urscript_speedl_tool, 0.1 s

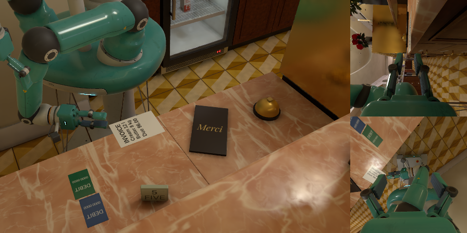R -388 527 631, 0 100 0, -97 0 25, 96. L -215 780 757, 100 3 -8, -3 100 0, 26. Camera 785, 2 71 71, 100 -2 0

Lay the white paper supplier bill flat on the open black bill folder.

speedl(in_tool([0.000, 0.000, 0.000, 0.00, 0.00, 0.00]), a=5) # right
rq_move(0) # right
speedl(in_tool([0.000, 0.000, 0.000, 0.00, 0.00, 0.00]), a=5) # left
rq_move(186) # left
